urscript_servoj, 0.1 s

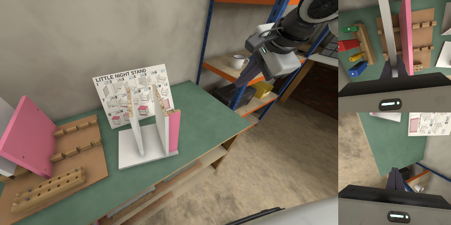R joints 96 71 -65 120 80 -103 -42, 464 -361 360, 46 -14 -88, 88 -3 47, 0. L joints 101 43 -92 32 89 -100 3, 575 517 267, -1 0 -100, 25 -97 0, 15. Torso joints 391. Base. Head -15 43. Camera 155 -21 583, 70 -19 -69, -26 -97 0
servoj([1.6818, 1.2465, -1.1431, 2.0996, 1.4038, -1.7946, -0.7304]) # right
rq_move(255) # right
servoj([1.7588, 0.7502, -1.6016, 0.5513, 1.5595, -1.7431, 0.0497]) # left
rq_move(225) # left
set_torso([0.391])
set_base([0.000, 0.000, 0.0000])
set_head([-0.2602, 0.7588])

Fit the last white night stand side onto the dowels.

servoj([1.6813, 1.2501, -1.1424, 2.1026, 1.4044, -1.7930, -0.7306]) # right
rq_move(245) # right
servoj([1.7635, 0.7602, -1.6006, 0.5709, 1.5586, -1.7427, 0.0596]) # left
rq_move(255) # left
set_base([-0.037, 0.000, 0.0000])
set_head([-0.2599, 0.7577])
